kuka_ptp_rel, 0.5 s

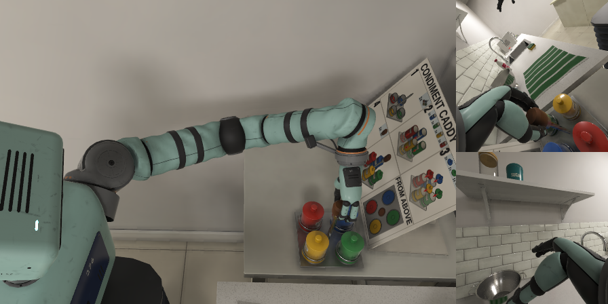R joints 9 131 22 139 -152 56 -39, 461 -207 347, 68 53 -51, 73 -58 37, 81, tips 13 -10 103, 18 89 104, 3 89 105. L joints 65 50 -17 73 132 -122 -5, 565 263 152, -1 1 -100, -23 97 1, 28, tips 12 -17 105, 20 -58 106, 5 -58 106. Torso joints 246. Base. Camera 387 -188 874, -9 63 -77, 99 13 -2

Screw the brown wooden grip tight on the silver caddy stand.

R: PTP_REL {A1 -0.05, A2 0.02, A3 0.01, A4 -0.16, A5 0.10, A6 -0.14, A7 -0.04}
L: PTP_REL {A1 -5.05, A2 8.13, A3 -6.51, A4 25.90, A5 -34.64, A6 14.47, A7 62.27}
L: GRIP(36.2)
L: SET_thumb({thumb_x -0.1, thumb_y 3.0, thumb_z 0.2})
L: SET_index({index_x 0.4, index_y -4.8, index_z 0.1})
L: SET_middle({middle_x 0.0, middle_y -3.7, middle_z 0.0})
